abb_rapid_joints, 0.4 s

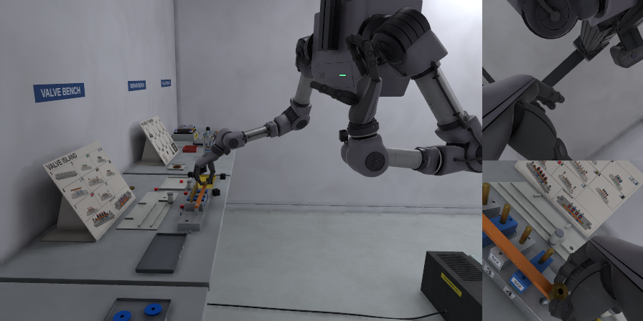R joints -17 38 94 31 -40 10, 394 -497 86, -1 0 -100, 100 -7 -1, 19, tips 15 29 124, 22 64 126, 5 63 126, -12 42 57, -28 39 52. L joints -40 11 137 7 69 5, 244 278 573, 76 -17 62, 61 -13 -78, 96, tips 15 12 123, 26 -105 124, 5 -106 125, -16 -106 122, -40 -102 103. Torso joints 668. Base. Camera 634 948 545, -26 -93 -24, -96 27 1
T_ROB_R: MoveAbsJ [-16.6,38.1,93.7,31.4,-40.3,9.9], vmax, fine, tool0;
T_ROB_R: g_MoveTo 19.1;
T_ROB_R: Set_thumb [14.9,29.1,123.9];
T_ROB_R: Set_index [21.9,63.6,125.6];
T_ROB_R: Set_middle [5.0,62.8,125.7];
T_ROB_R: Set_ring [-11.7,41.8,56.5];
T_ROB_R: Set_little [-27.5,39.2,52.1];
T_ROB_L: MoveAbsJ [-40.1,11.4,137.4,7.3,68.8,4.6], vmax, fine, tool0;
T_ROB_L: g_MoveTo 96.0;
T_ROB_L: Set_thumb [15.0,12.0,123.1];
T_ROB_L: Set_index [25.9,-105.5,124.4];
T_ROB_L: Set_middle [5.0,-106.2,125.3];
T_ROB_L: Set_ring [-16.1,-106.3,121.7];
T_ROB_L: Set_little [-39.7,-102.1,103.2];
Set_torso [668.2];
Set_base [0.0,0.0,0.0];

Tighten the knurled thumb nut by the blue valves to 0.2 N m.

T_ROB_R: MoveAbsJ [-10.3,23.8,91.0,-10.0,-60.7,63.8], vmax, fine, tool0;
T_ROB_R: g_MoveTo 4.4;
T_ROB_R: Set_thumb [16.7,42.7,120.0];
T_ROB_R: Set_index [21.0,54.7,122.7];
T_ROB_R: Set_middle [5.0,55.1,121.8];
T_ROB_R: Set_ring [-11.5,41.8,56.5];
T_ROB_R: Set_little [-27.3,39.2,52.1];
T_ROB_L: MoveAbsJ [-40.0,11.1,137.4,7.1,68.8,4.8], vmax, fine, tool0;
T_ROB_L: Set_thumb [15.0,11.9,123.1];
T_ROB_L: Set_index [25.9,-105.4,124.4];
Set_base [-0.1,0.1,0.0];
